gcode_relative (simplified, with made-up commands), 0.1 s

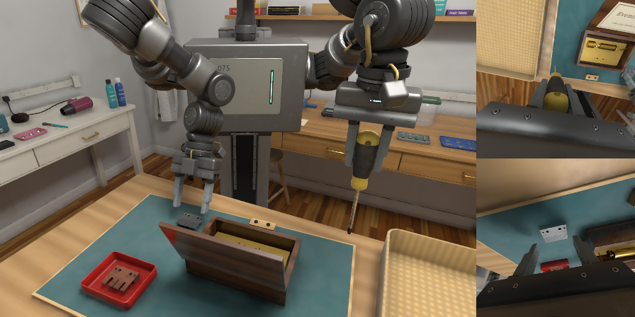R 433 -132 61, 42 -16 -90, 36 93 0, 66. L 578 191 260, 0 1 -100, -44 -90 -1, 33. Camera 1002 -7 488, -88 -2 -47, -1 100 -1

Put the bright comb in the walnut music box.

T2 G91 G1 X0.0 Y0.0 Z0.0 A0.0 B0.0 C0.0 S0.4
